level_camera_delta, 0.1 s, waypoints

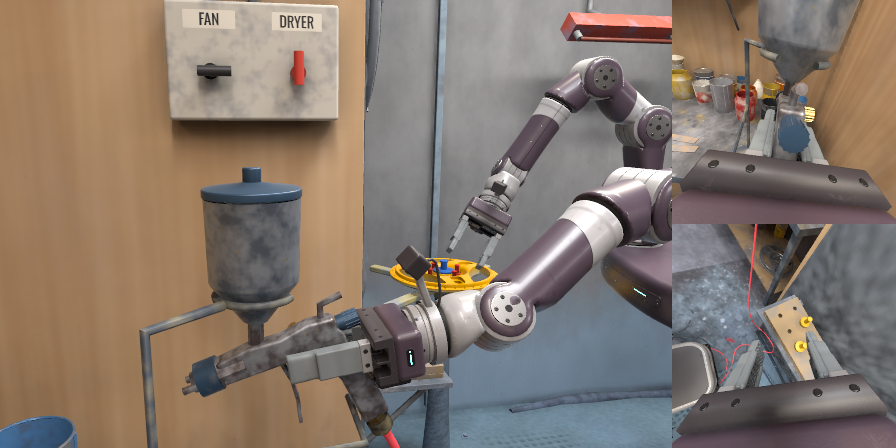R 280 273 1072, -51 73 -45, -86 -46 21, 60. L -39 241 501, -98 15 -16, -16 2 99, 27. Base. Camera 473, 0 19 98, 100 0 0

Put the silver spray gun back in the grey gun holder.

R501500500500500500500 L499503500500500501515 B500500500
